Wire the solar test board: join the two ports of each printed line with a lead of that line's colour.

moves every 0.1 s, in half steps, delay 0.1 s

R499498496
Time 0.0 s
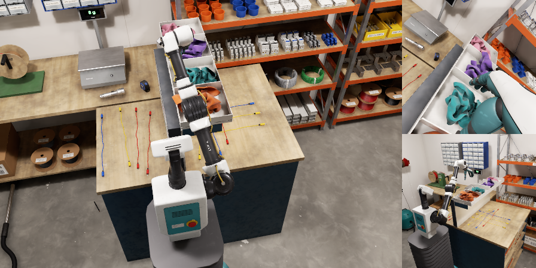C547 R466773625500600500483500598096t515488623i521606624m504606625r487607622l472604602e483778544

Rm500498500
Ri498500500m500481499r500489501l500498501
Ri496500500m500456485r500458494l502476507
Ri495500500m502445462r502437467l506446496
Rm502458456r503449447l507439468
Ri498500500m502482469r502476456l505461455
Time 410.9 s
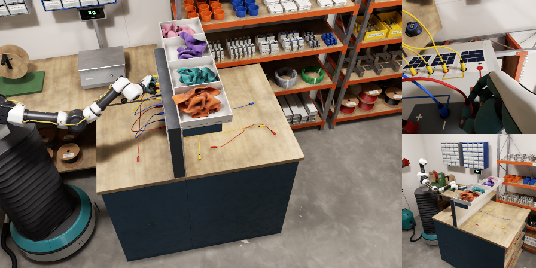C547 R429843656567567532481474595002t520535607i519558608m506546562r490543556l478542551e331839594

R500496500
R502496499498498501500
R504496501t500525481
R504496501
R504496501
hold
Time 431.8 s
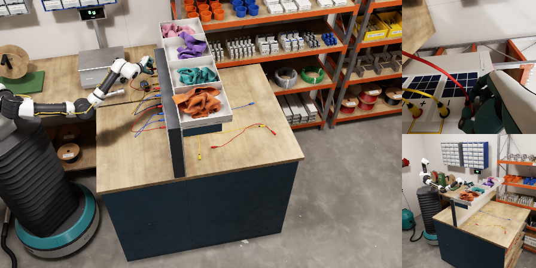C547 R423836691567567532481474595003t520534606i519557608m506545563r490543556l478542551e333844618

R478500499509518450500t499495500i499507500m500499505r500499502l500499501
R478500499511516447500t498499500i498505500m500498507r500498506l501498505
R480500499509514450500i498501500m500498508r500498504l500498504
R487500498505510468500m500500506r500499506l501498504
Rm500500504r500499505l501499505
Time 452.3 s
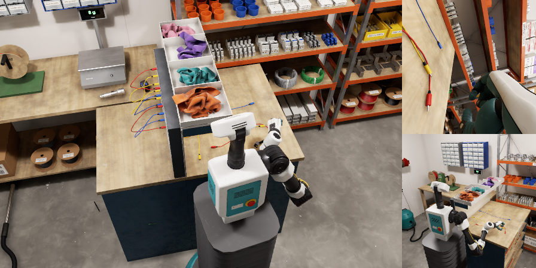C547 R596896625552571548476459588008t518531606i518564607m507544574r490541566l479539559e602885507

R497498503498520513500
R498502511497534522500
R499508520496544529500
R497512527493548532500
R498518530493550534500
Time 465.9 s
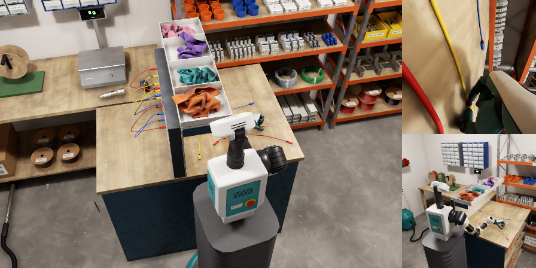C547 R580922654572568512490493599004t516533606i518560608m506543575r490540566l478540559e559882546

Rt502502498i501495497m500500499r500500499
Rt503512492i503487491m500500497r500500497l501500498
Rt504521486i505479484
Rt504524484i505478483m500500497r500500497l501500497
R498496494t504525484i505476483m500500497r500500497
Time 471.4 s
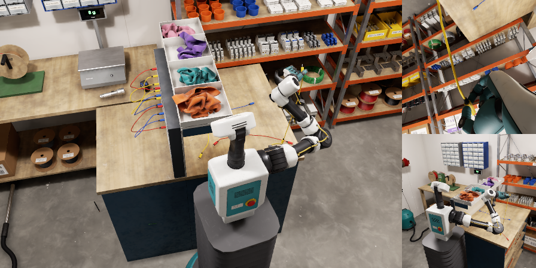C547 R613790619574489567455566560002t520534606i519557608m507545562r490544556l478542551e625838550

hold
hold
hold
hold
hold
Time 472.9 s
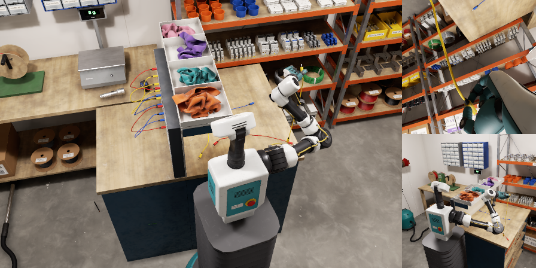C547 R613790619574489567455566560002t518535606i518557608m507545562r490544556l478542551e625838550

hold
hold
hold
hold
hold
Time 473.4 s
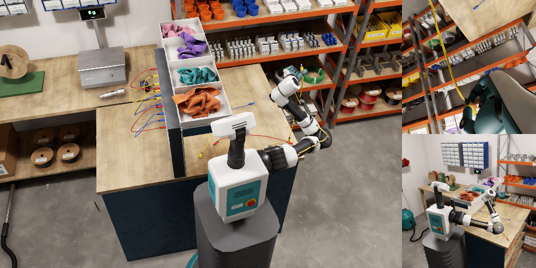C547 R613790619574489567455566560002t518535606i518557608m507545562r490544556l478542551e625838550

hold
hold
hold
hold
Rt499512494i503488493
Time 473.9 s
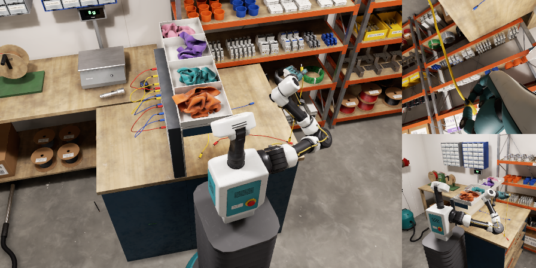C547 R613790619574489567455566560002t518535606i518557608m507545562r490544556l478542551e625838550

hold
hold
hold
hold
hold
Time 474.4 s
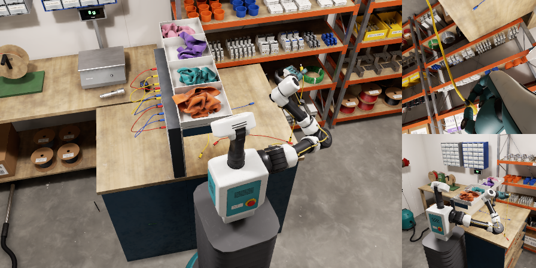C547 R613790619574489567455566560002t516535606i518557608m507545562r490544556l478542551e625838550

hold
hold
hold
hold
hold
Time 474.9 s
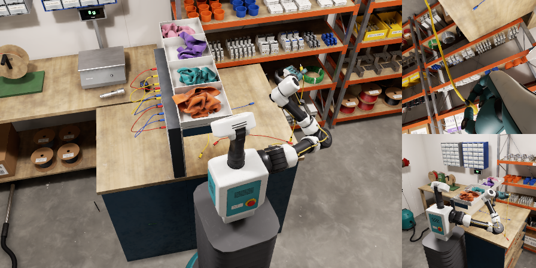C547 R613790619574489567455566560001t516535606i518557608m507545562r490544556l478542551e625838550

hold
hold
hold
hold
hold
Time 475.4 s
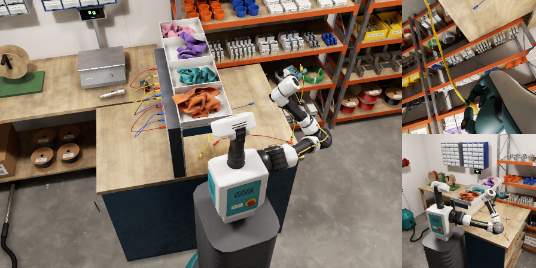C547 R613790619574489567455566560001t516535606i518557608m507545562r490544556l478542551e625838550

hold
hold
hold
hold
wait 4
B500501499
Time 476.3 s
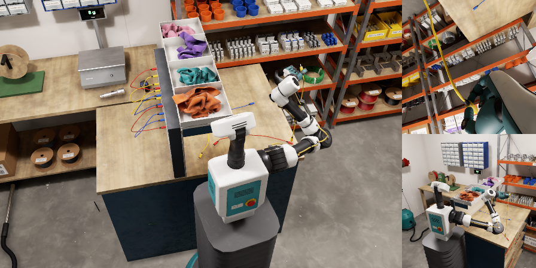C547 R613790619574489567455566560001t516535606i518557608m507545562r490544556l478542551e625838550

B499505498
B498509496
B497513494
R489492498499500498500 B496517492
B495521491
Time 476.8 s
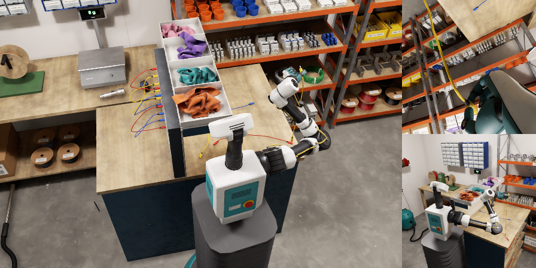C547 R612790616575489566456566561001t516535606i518557608m507545562r490544556l478542551e623839547

B495525489
B494528487
B493531485
B492535483
R491492499 B492539482
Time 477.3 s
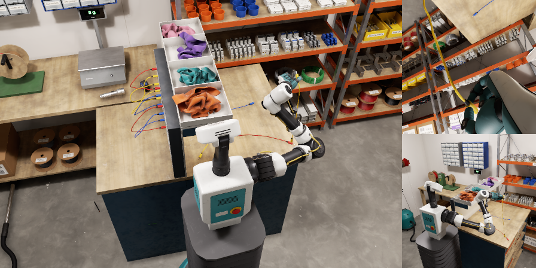C547 R605790604578489562459566562001t516535606i518557608m507545562r490544556l478542551e613839536

B492543480
B491545479
B490548478
B489552476
B489553475
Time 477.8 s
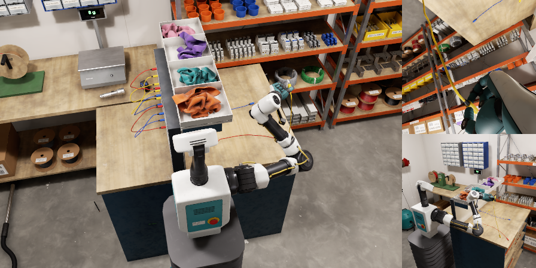C547 R592790586582489556464566565001t516535606i518557608m507545562r490544556l478542551e596839518

B489556474
B489558473
B488560472
B487562471
B487564471
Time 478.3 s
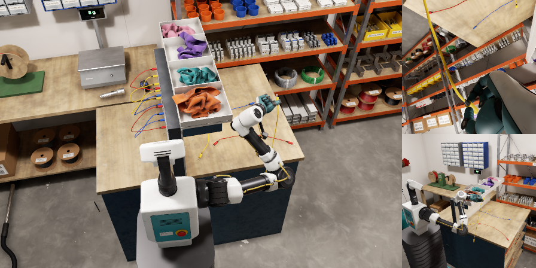C547 R574790564587489548470566569001t516535606i518557608m507545562r490544556l478542551e572839497

B487566470
B487567469
B487567469
B487568468
B487569468
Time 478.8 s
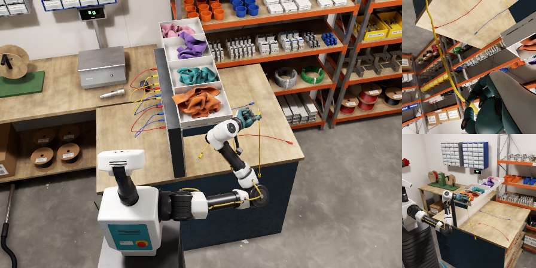C547 R551790542592489538478566572001t516535606i518557608m507545562r490544556l478542551e542839475

B487570468
B486570468
B486568468
B486568468
B487567469
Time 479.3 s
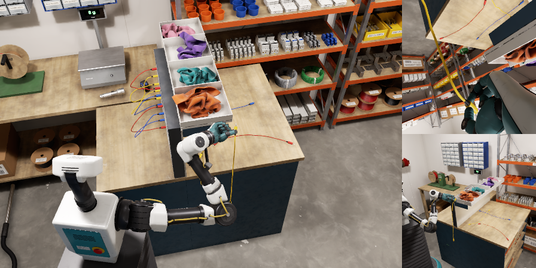C547 R524790521596489527487566574001t516535606i518557608m507545562r490544556l478542551e507839456

Rt502511495i502488492 B487567469
B487565470
B487564471
B488563471
B488560472
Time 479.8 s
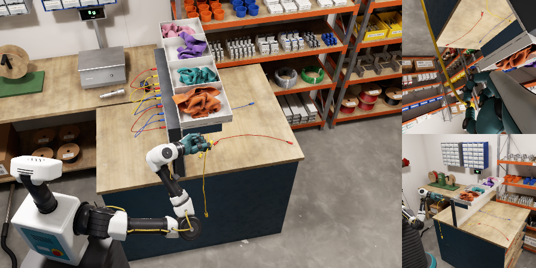C547 R497790504598489516495566575000t514537605i527555607m507545562r490544556l478542551e473839441

Rt505509496 B489558473
B489556474
B489554475
B489550477
Rt506509496i494489492 B490547478
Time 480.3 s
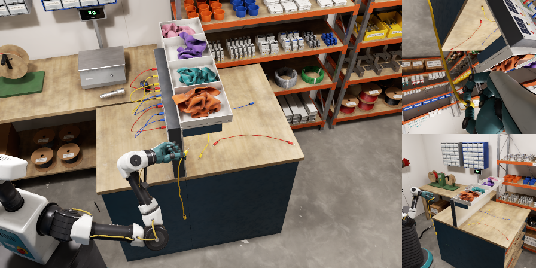C547 R472790493599489506502566575000t515537605i527555607m507545562r490544556l478542551e441839432

B491545479
B492542480
B492539482
B492536484
Rt502512494i500489492 B493532486
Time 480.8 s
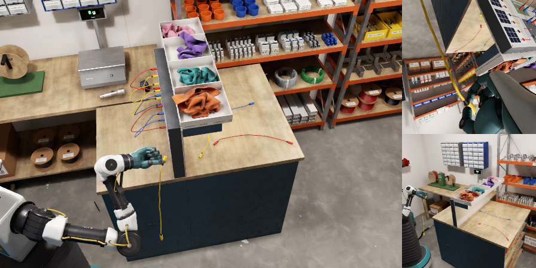C547 R453790486599489499508566574002t519534607i521556608m507545562r490544556l478542551e417838427

B494527487
B495524488
B496520490
Ri502490494 B497516493
B497512495
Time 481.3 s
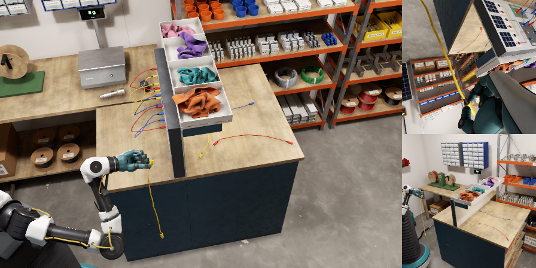C547 R442790482599489495511566574002t521534607i519556607m507545562r490544556l478542551e402838425

B498508496
B499504498
B501503499
B504505498
B508511495
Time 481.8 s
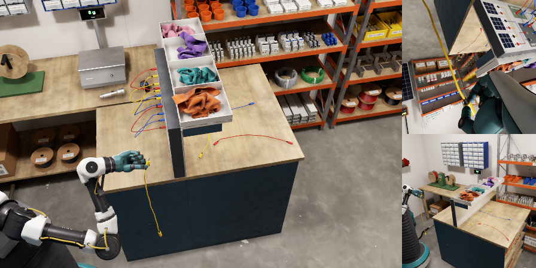C547 R439790481599489494512566574002t521534607i519556607m507545562r490544556l478542551e398838424

B512516492
Rt499512494 B516522489
B521527487
B524532485
B528537483
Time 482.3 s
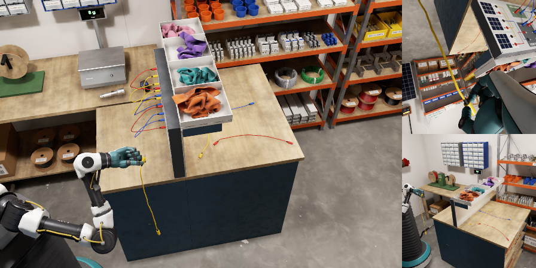C547 R434790487599489490514566574002t520534607i519556607m507545562r490544556l478542551e392839432

B531541481
B534545479
B537548477
B539551476
B542554474
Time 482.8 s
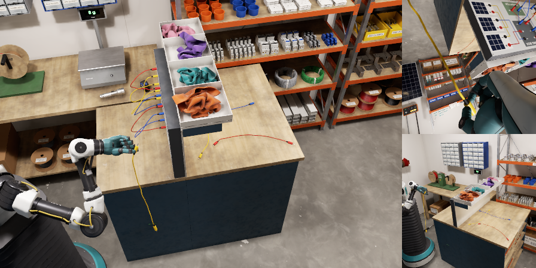C547 R425790502598489483520566572002t520534607i519556607m507545562r490544556l478542551e379839449

B543556473
B545558472
Rt499512493 B545558472
B547560472
B546559472
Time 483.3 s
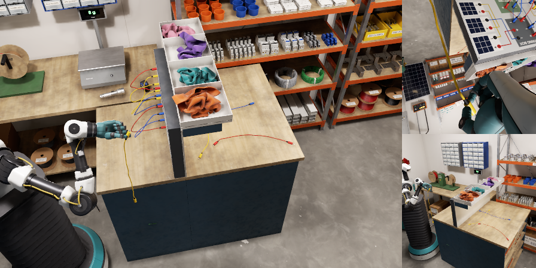C547 R415790522596489473527566570002t520534606i519557607m507545562r490544556l478542551e364839473

B546560472
B545558472
B545558472
B543556473
B541553475
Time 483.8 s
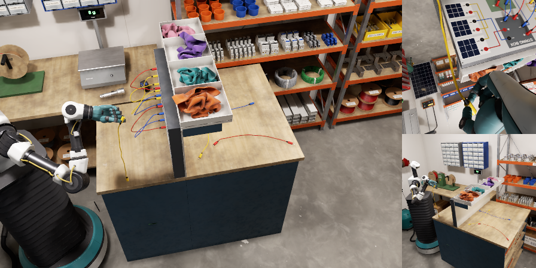C547 R406790544592489463534566567002t519534606i519557608m507545562r490544556l478542551e350839500

B539550476
B536547478
B533543479
B530539481
B526535483
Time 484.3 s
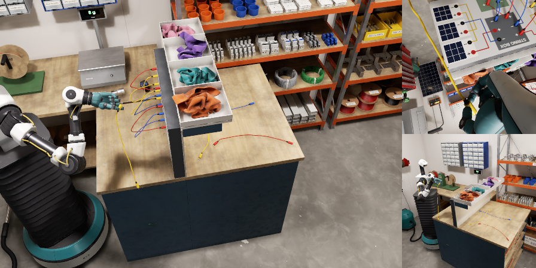C547 R401790563589489456539567563002t519534606i519557608m507545562r490544556l478542551e342838524

B523531486
B519526488
B515520490
B511515493
Rt499512493 B508510496
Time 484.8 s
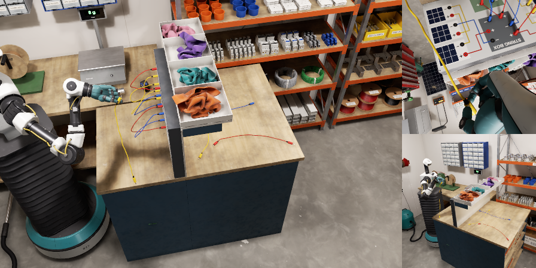C547 R399790573587489452542567561002t519534606i519557608m507545562r490544556l478542551e337838538

hold
hold
hold
hold
hold
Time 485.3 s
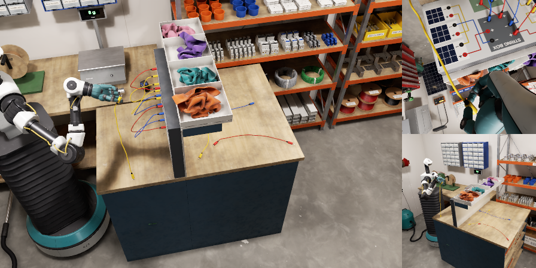C547 R399790574587489451543566561001t517535606i519557608m507545562r490544556l478542551e337838541

hold
hold
hold
hold
hold
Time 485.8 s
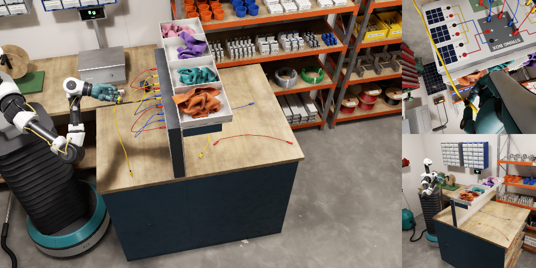C547 R399790574587489451543566561001t517535606i519557608m507545562r490544556l478542551e337839541

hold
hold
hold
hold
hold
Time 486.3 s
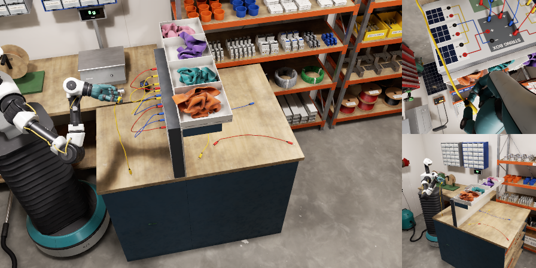C547 R399790574587489451543566561001t517535606i519557608m507545562r490544556l478542551e337839541

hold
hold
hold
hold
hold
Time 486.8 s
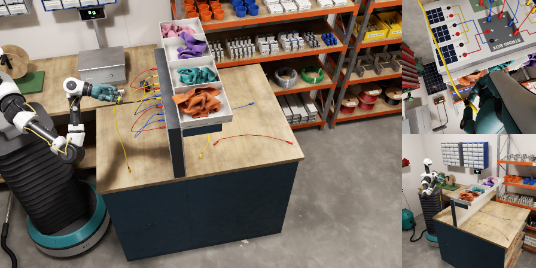C547 R399790574587489451543566561001t517535606i519557608m507545562r490544556l478542551e337839541

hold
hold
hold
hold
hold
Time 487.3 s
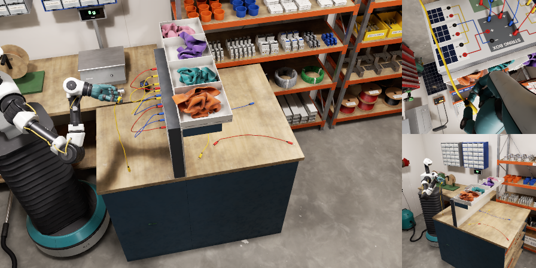C547 R399790574587489451543566561001t517535606i519557608m507545562r490544556l478542551e337839541

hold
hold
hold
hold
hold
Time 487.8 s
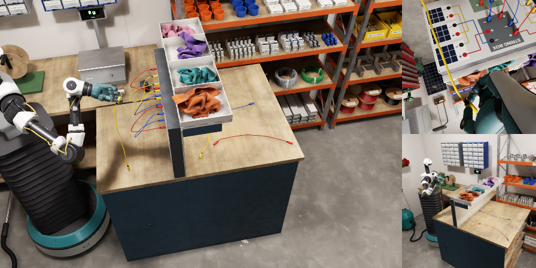C547 R399790574587489451543566561001t517535606i519557608m507545562r490544556l478542551e337839541

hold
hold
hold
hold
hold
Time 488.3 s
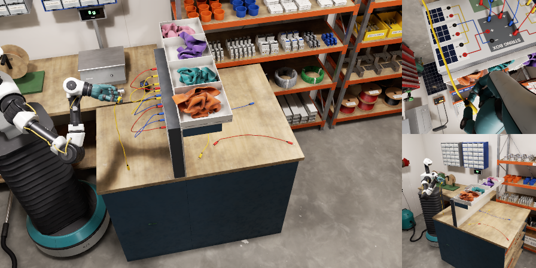C547 R399790574587489451543566561001t517535606i519557608m507545562r490544556l478542551e337839541

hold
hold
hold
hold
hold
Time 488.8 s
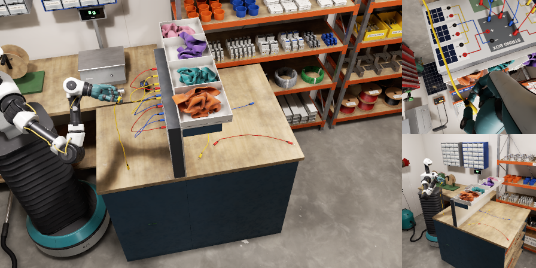C547 R399790574587489451543566561001t517535606i519557608m507545562r490544556l478542551e337839541

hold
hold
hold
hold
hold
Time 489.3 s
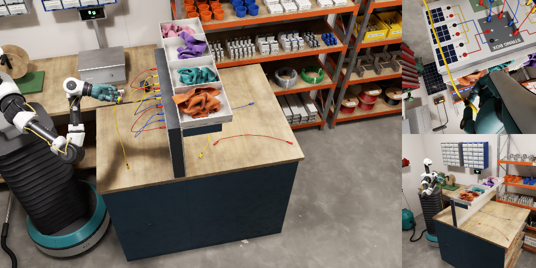C547 R399790574587489451543566561001t517535606i519557608m507545562r490544556l478542551e337839541

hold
Rt500511494i502488493
R498492507501502497500
R496490506503504490500
R492486507508510482500
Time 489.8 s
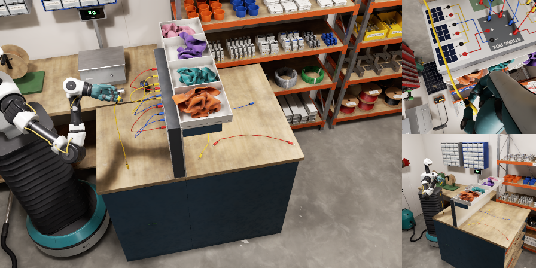C547 R399790574586489451544565562002t517535606i518557608m507545562r490544556l478542551e337840543

R482484504510518475500
R472490506513526472500t500513493i503487491
R460498502514532474500t500515491i503485489
R449508499514536480500t501518489i504482487
R435516498514538486500t503520488i505480485
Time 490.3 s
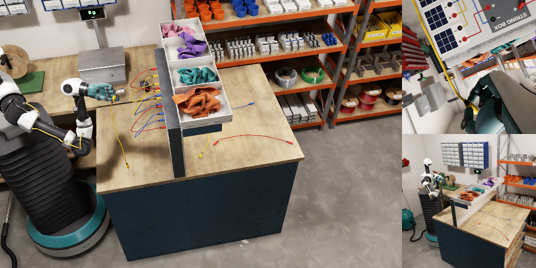C547 R392788573571478433568547556001t515535605i519557608m507545562r490544556l478542551e340855568

R430522500512538493500t504521487i504479483
R429522503511536500500t506523486i505477481
R436520506510530503500
R445518507508524504500t507522487
R460520512506516504500
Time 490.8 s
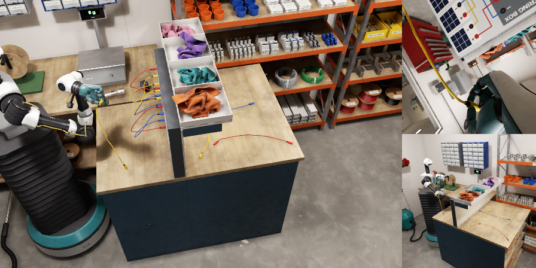C547 R375794572548484414583540539000t512537604i519556607m507545562r490544556l478542551e333864600

R482528526504508505500t508520488i505478482
R498538541505500507500t507517492i504481486m500500499r500500499l500500499
R506546553505496507500t507512495i503485490m500501498r500501498l500501498
R511552560505494507500t506508497i502489492r500500499l500501499
R515558565507492508500m500500501
